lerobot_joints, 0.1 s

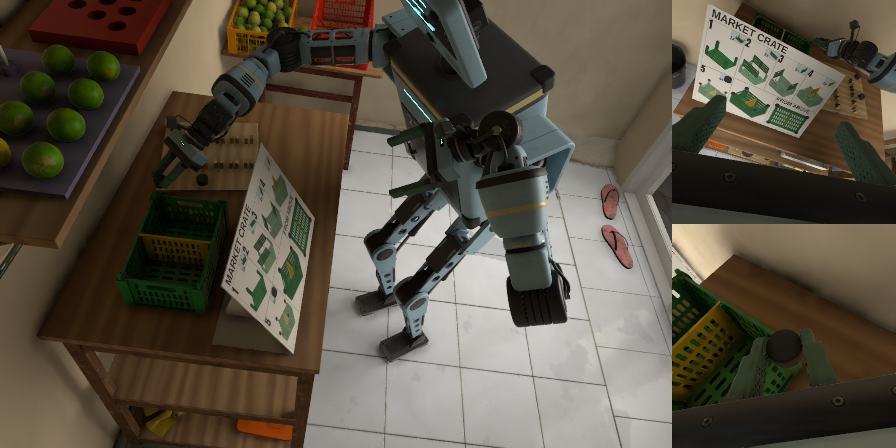R joints 102 34 -89 72 -132 34 43, 762 -205 150, 79 22 -57, 27 -96 0, 33. L joints 103 60 -22 141 96 -94 -120, 365 208 444, 66 -45 -61, -42 -89 20, 110. Torso joints 434. Base. Camera 848 789 1145, -34 -54 -77, -90 43 10
{"right_j1.pos": 102.3, "right_j2.pos": 34.5, "right_j3.pos": -88.7, "right_j4.pos": 72.4, "right_j5.pos": -131.7, "right_j6.pos": 34.3, "right_j7.pos": 42.8, "right_grip.pos": 30, "left_j1.pos": 103.5, "left_j2.pos": 59.6, "left_j3.pos": -21.9, "left_j4.pos": 141.2, "left_j5.pos": 95.7, "left_j6.pos": -94.1, "left_j7.pos": -120.4, "left_grip.pos": 100, "t1.pos": 434.4, "forward.pos": 0.0, "left.pos": 0.0, "turn_left.pos": 0.0}

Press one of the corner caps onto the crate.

{"right_j1.pos": 102.0, "right_j2.pos": 30.2, "right_j3.pos": -88.9, "right_j4.pos": 64.7, "right_j5.pos": -129.0, "right_j6.pos": 31.3, "right_j7.pos": 38.9, "right_grip.pos": 21, "left_j1.pos": 103.6, "left_j2.pos": 59.5, "left_j3.pos": -22.0, "left_j4.pos": 141.2, "left_j5.pos": 95.7, "left_j6.pos": -94.1, "left_j7.pos": -120.3, "left_grip.pos": 100, "t1.pos": 434.4, "forward.pos": 0.0, "left.pos": 0.0, "turn_left.pos": 0.0}
